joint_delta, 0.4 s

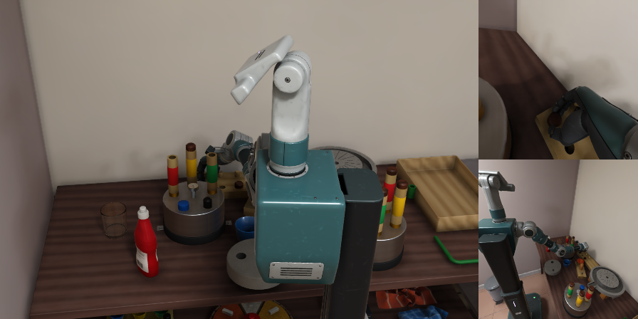R joints 3 42 70 46 41 -60 -30, 273 -761 866, 19 16 -97, 65 -76 0, 26, tips 15 24 124, 24 65 125, 7 65 125, -10 40 66, -21 39 59. Torso joints 827. Base. Camera 128 1001 2010, 1 -86 -51, -100 -2 1

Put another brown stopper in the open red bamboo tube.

R500500500499499501501483t502520494i499489497m499492497r500500495l501501496 B500500500
